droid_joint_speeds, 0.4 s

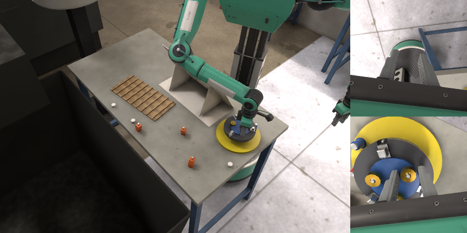R joints 54 -1 -93 78 -125 81 165, 459 138 952, 0 0 -100, 99 13 0, 34. L joints -4 98 -52 121 61 -39 -90, 270 516 1006, 0 0 -100, 75 -66 0, 35. Torso joints 908. Base. Camera 1337 211 2023, -58 -29 -76, -44 90 -1

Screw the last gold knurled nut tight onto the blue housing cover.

[0.20, -0.02, -0.27, 0.00, 0.23, -0.18, -1.77, 0.69, 0.00, 0.00, 0.00, 0.00, 0.00, 0.00, 0.00, 0.68, 0.000, 0.000, 0.000, 0.000]
